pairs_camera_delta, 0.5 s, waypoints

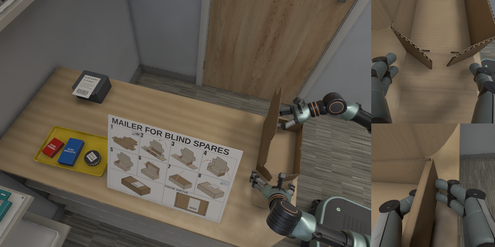R 362 -8 1049, -86 29 41, 8 -74 67, 5, tips 0 -12 143, 12 11 145, -12 10 144. L 310 207 904, 19 -21 96, 96 25 -14, 118, tips 0 69 146, 12 -66 147, -12 -66 147. Base. Camera 905, 1 -53 -84

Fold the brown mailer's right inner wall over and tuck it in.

R: position x=+2 y=+4 z=+6 rotation rx=+0.4 ry=-1.2 rz=+0.5 grip=-5 thumb thumb_x=+0 thumb_y=+14 thumb_z=-6 index index_x=+0 index_y=-12 index_z=-5 middle middle_x=+0 middle_y=-11 middle_z=-4 | L: position x=-2 y=+5 z=-3 rotation rx=+0.0 ry=+0.1 rz=+0.0 grip=-25 thumb thumb_x=+0 thumb_y=-15 thumb_z=+0 index index_x=+0 index_y=+13 index_z=+0 middle middle_x=+0 middle_y=+13 middle_z=+0 | base forward=+0 left=+0 turn_left=+0.0
